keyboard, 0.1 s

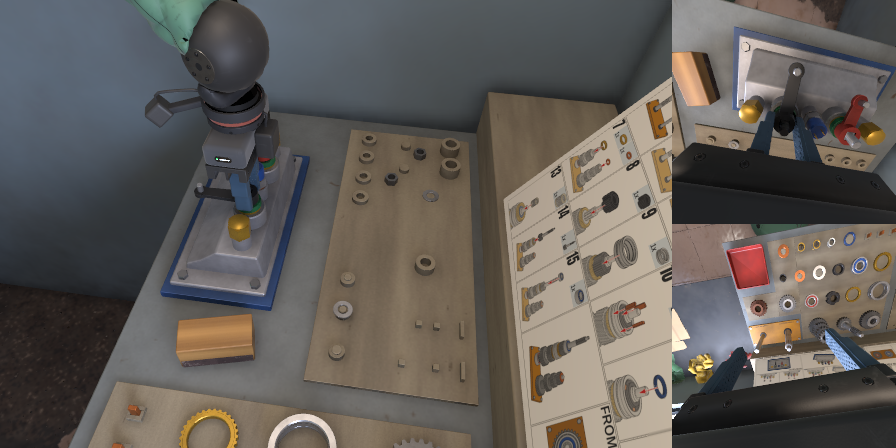R -90 200 -212, 0 100 0, 6 0 100, 110. L -105 492 478, 0 100 0, 16 0 99, 26. Base. Camera 601, 2 76 65, 100 -2 0

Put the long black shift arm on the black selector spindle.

L> a1 z10
